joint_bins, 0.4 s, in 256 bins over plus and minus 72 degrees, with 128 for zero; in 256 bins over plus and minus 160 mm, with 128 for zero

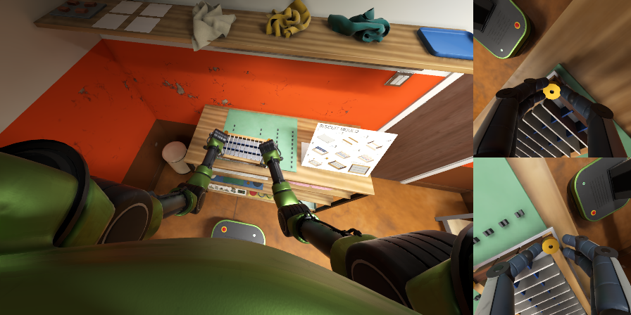R joints -19 12 73 -26 -62 -130, 555 -93 891, -10 3 -99, -91 40 11, 31, tips 0 -24 145, 12 24 146, -12 24 147. L joints -5 13 72 -26 -61 -129, 572 215 884, -9 -6 -99, 77 62 -11, 17, tips 0 19 146, 12 -13 146, -12 -16 147. Torso joints 803. Base. Camera 98 11 1789, 45 8 -89, 18 -98 0

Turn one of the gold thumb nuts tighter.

131 127 128 151 136 85 63 128 128 128 128 128 128 128 128 128 131 127 130 152 135 85 4 128 128 128 128 128 129 128 128 128 128 128 128 128
